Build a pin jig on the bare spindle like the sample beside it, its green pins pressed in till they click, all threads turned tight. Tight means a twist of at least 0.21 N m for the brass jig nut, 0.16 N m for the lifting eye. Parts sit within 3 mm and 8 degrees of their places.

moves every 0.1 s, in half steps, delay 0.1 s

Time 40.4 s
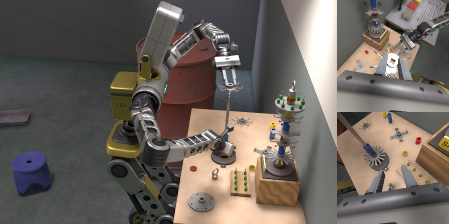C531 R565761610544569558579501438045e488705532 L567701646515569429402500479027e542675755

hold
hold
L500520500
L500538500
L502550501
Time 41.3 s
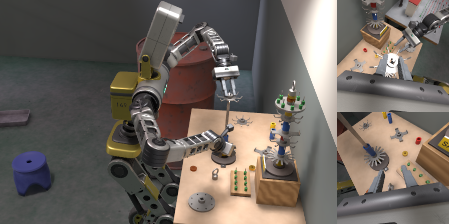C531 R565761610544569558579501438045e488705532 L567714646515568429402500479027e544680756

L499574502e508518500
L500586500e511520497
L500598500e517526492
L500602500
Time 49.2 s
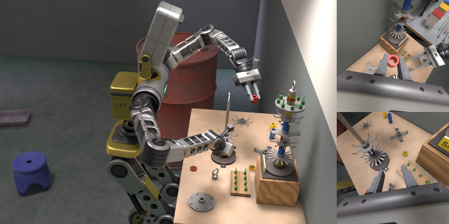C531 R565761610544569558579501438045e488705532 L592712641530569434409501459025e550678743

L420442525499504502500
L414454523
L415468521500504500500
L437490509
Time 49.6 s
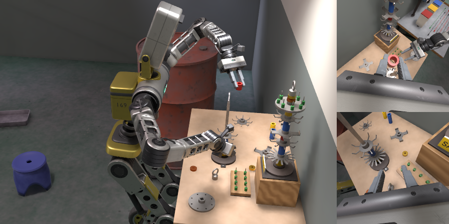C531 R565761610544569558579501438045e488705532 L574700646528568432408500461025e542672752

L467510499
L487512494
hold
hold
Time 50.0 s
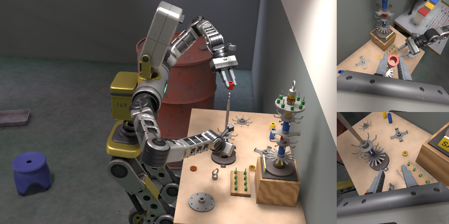C531 R565761610544569558579501438045e488705532 L567701646528568432407500462025e539671754

hold
R518498511 L502518501
R537496523500498500500 L502536501502500501500e501504502
R558494536500496500500 L501548502e503506503
R574494546498496499500 L500552500e506510502
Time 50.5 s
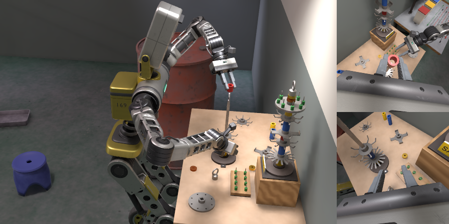C531 R569761613544569558579501439045e493704534 L567705646528568433407500462025e539671754

R582496555498498501500 L500556500e508512502
R583500557497500503500 L500558500e510514501
R581506559496500501500 L500558500e511514499
R578516562495502503500 L500564500e513516498
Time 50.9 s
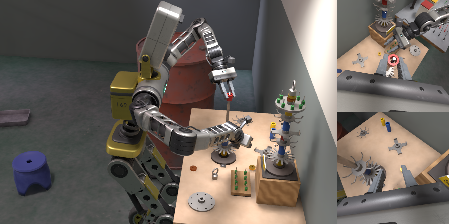C531 R586760624542570558580501441045e514700544 L567717646528569433407500462025e541674754

R575524563494506505500 L500578500e518522495
R571530564495506503500 L500590500e525534493
R569538564 L500596500e530544490
R566544561501504496500 L500596500e530552490
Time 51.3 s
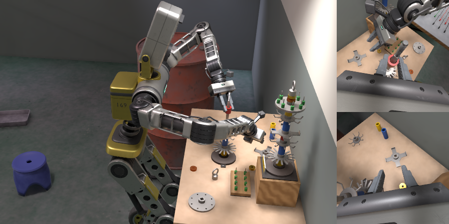C531 R602765639541573554579501439045e532701560 L567734646528569433407500462025e545679753

R559552556506502493500 L500590500e527558491
R550556550509498492500 L500578500
R534554533506498493500 L502558501
R518544518504500495500 L502538501
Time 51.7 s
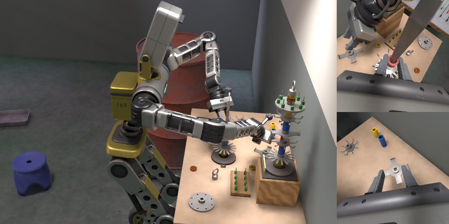C531 R615776652544570557579501439045e541713575 L567754646527569433407500462025e552692751

R507524506 L500518500
R502508499 L500504500
hold
hold
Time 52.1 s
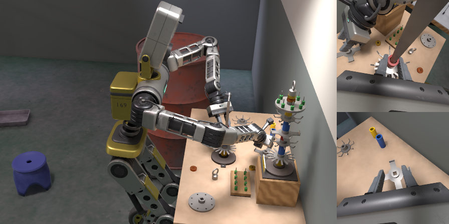C531 R618781654545568558579500439045e542719579 L567759646528568432407500462025e553697751

hold
hold
R503514505
R508528509
R511544513
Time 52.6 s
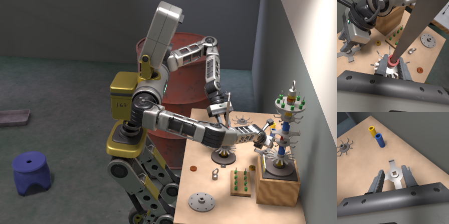C531 R618784655545568558579500439045e542720579 L567759646528568433407500462025e553697751

R511554513
R505550510
R503534503
R502516501
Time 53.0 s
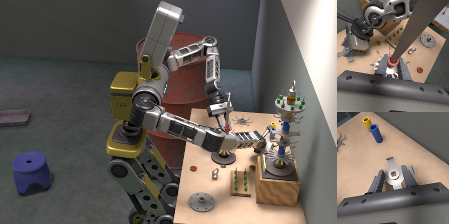C531 R620794657545568558579500439045e542728585 L567759646528568432407500462025e553697751

R500504500
hold
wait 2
R500500500500500500460
R500500500500500500460
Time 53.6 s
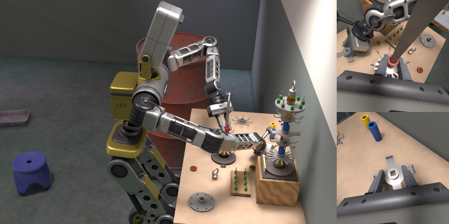C531 R620795657545568558579500439045e542730586 L567759646528568432407500462025e553697751

R500502500500500500467
hold
hold
hold
R500480500 L500502500500500500520
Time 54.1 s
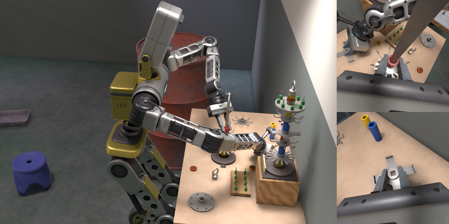C531 R620795657545568558579500439027e542730586 L567759646528568432407500462025e553697751

R500456500
R497426497500498500500 L500500500
R487408494500496500500 L499496502
R478398489502494501500 L494486515
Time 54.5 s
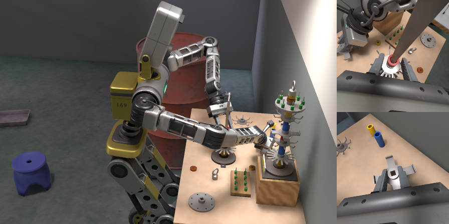C531 R619783657545568558579500439027e542723583 L567759646528568432407500462045e553697751

R473400486502490501500e489434457 L487474532
R471400485500490500500e485440458 L484468539
R468400487500490500500 L484466539
R468400487502490501500 L489474532
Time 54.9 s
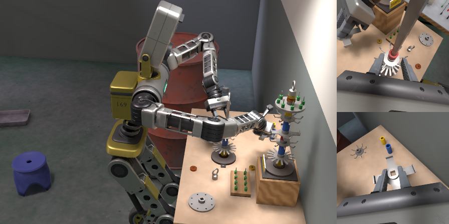C531 R613761654541568561583500444027e540709573 L565753653528568432407500462045e548693757

R469400485502490501500 L499484527e472482525
R471400485500490500500e477456472 L527494535e470482525
R471400485500490500500e478456477 L559500546e470502533
R470398487500490500500e479460479 L581506551e477524531
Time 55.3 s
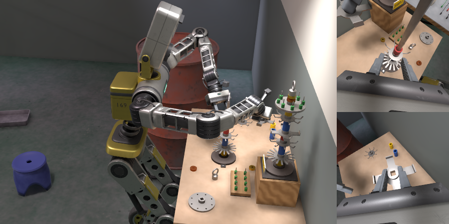C531 R606739650536567564587500451027e535699566 L568750661528568433407500462045e541689764

R468402487500490500500e478464483 L589514551e486532525
R463404489502488501500e478464483 L594518550e494532515
R454406493502488501500 L594522550502500501497
R446410499500488500500 L593526546502500501497
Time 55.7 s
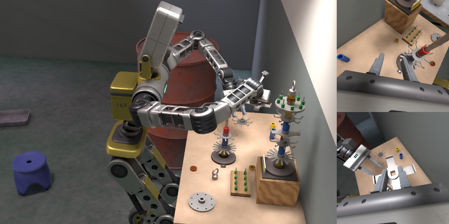C531 R598717648531567567591500458027e530690562 L588754672528568433408500462045e538695769

R439414503500488500500 L592528543
R431422507500488500500 L594530544
R423434507500486500500 L594532544
R413466504499482502500 L592536541
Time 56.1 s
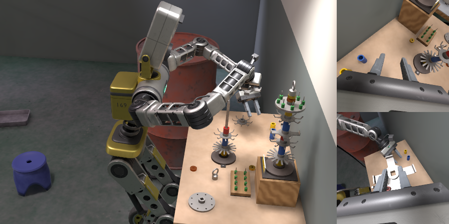C531 R584699649525567570594500467027e525683559 L609760682527569433407499462042e542704767

R410498501498482501500 L593540539501500498500
R434520504498486499500 L589546536
R466530509500492500500e491506489 L580548532499500498500
R489524509 L554550516
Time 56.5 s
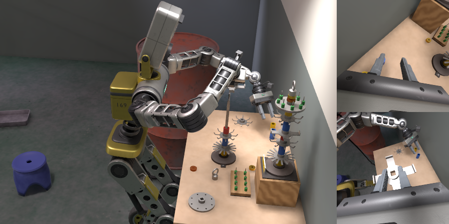C531 R568699649517568571597499477027e519683554 L628769690527569432407499463042e549713759

L527544501
L511524499
L504508501
hold
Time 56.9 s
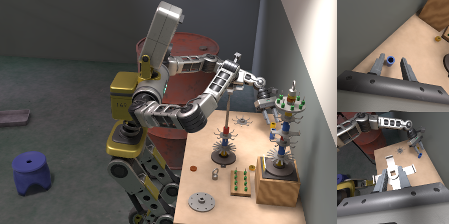C531 R567701650516568571598500478027e519683553 L634777691527568432407500463042e553720751

hold
R501518498 L504512495
R501538498 L505528489
R501550498 L506546485
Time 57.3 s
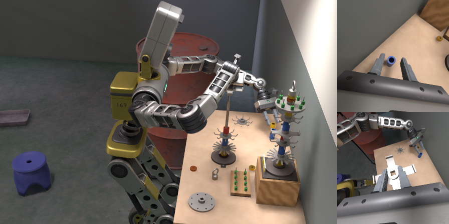C531 R567704650516568571598500478027e519684553 L634779691527568432407500462042e553721751

R500554500 L506554485
R500556500 L503548488
R500558500 L502534494
R498566499 L500516500
